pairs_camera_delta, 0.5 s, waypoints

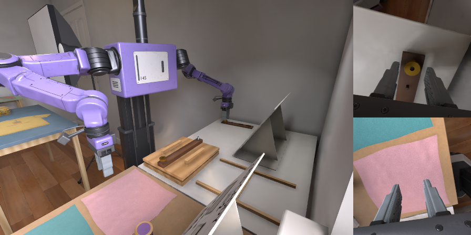R -232 166 555, 4 95 32, -67 -22 71, 40. L 363 1 1267, 3 95 32, 60 -27 75, 46. Base. Camera 1239, -3 -95 -32

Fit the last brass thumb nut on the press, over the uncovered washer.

R: position x=+1 y=+0 z=+0 rotation rx=-0.1 ry=-0.4 rz=+0.1 | L: position x=+1 y=+18 z=+7 rotation rx=+0.1 ry=+0.4 rz=+0.1 | base forward=+0 left=+0 turn_left=+0.1
